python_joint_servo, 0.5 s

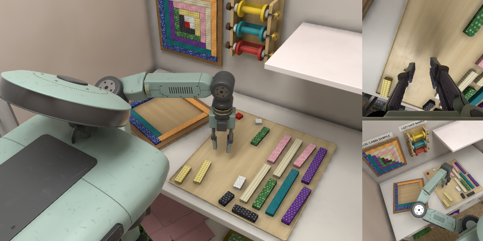R joints -52 111 74 116 64 95 -94, 620 -76 68, 0 0 -100, 45 -90 0, 34. Torso joints 495. Base. Camera -198 -526 939, 62 47 -63, 56 -82 -6
arm.servo_j([-0.911, 1.929, 1.286, 2.028, 1.124, 1.657, -1.649])
arm.gripper.move(0.034)
torso.move(0.495)
base.move(0.000, 0.000, 0.000)

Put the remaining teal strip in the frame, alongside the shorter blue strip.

arm.servo_j([-0.481, 1.947, 1.364, 1.865, 1.149, 1.645, -1.606])
torso.move(0.494)
